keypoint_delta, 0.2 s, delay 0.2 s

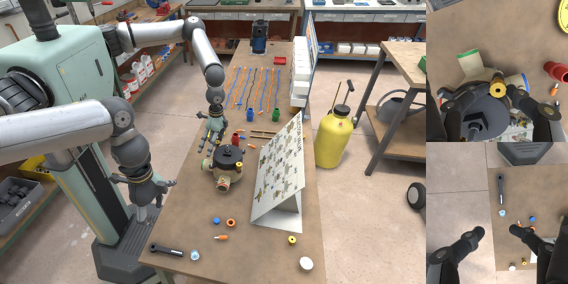R -188 566 373, 1 100 0, 22 0 98, 36, tips 0 -28 145, 23 99 133, 0 26 147, -23 101 131. L -15 704 817, -1 100 -1, 57 1 82, 20, tips 0 21 144, 23 -99 132, 0 -17 145, -23 -99 132. Base. Camera 857, -3 65 76, 100 5 0

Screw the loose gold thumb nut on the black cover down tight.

R500500500500500505498500496t500500500i500504496m500501500r500502498 L500499501495499482504500515t500471486i500510508m500540476r500510507 B500500500
